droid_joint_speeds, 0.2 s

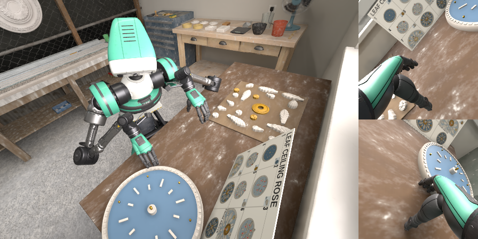R joints 43 44 -24 146 37 -108 50, 433 -154 814, -2 0 -100, 100 5 -2, 96, tips 15 -12 123, 21 106 124, 3 107 124, -16 101 124, -28 106 101. L joints 80 45 -38 138 58 -115 65, 450 138 918, 0 -1 -100, -100 0 0, 96, tips 15 12 123, 21 -106 124, 4 -106 125, -13 -107 122, -28 -104 102. Torso joints 107. Base. Camera 939 -264 1486, -62 38 -68, 60 79 -10

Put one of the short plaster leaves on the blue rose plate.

[0.01, -0.01, -0.01, 0.01, 0.00, -0.01, 0.01, 0.00, 0.000, 0.000, 0.000, 0.000, 0.000, 0.000, 0.003, -0.004, 0.005, -0.003, 0.004, -0.006, 0.000, 0.000, 0.005, -0.01, 0.01, 0.01, 0.01, 0.01, 0.00, 0.00, 0.00, 0.000, 0.000, 0.000, 0.000, 0.000, 0.000, 0.000, 0.000, 0.000, 0.000, 0.000, 0.000, 0.000, 0.000, 0.000, 0.000, 0.031, -0.023, -0.11]
